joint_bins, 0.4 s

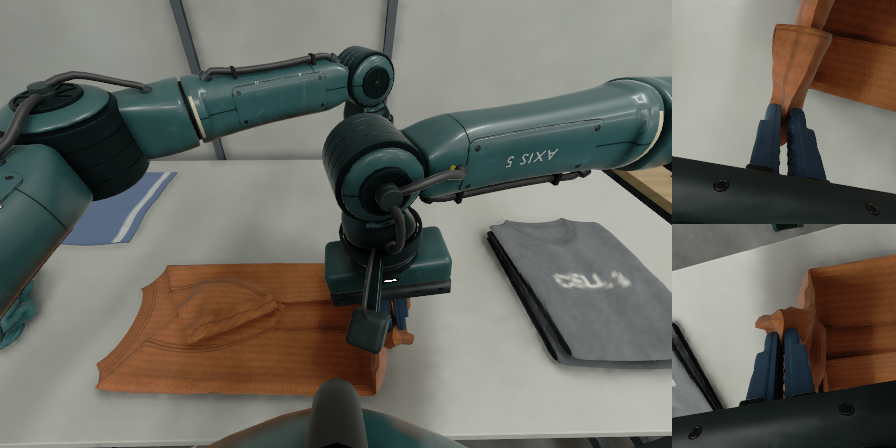R joints 102 21 -91 124 -76 98 -78, 295 -67 1021, 0 -21 -98, -1 98 -21, 4. L joints 97 4 -90 69 100 -83 64, 508 -70 1023, 2 -18 -98, 1 98 -18, 8. Torso joints 401. Base. Head 0 42. Camera 113 0 1335, 74 0 -67, 0 -100 0

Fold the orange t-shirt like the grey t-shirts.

128 148 128 141 127 130 121 3 127 111 129 110 127 127 128 17 128 129 150 128 128 128
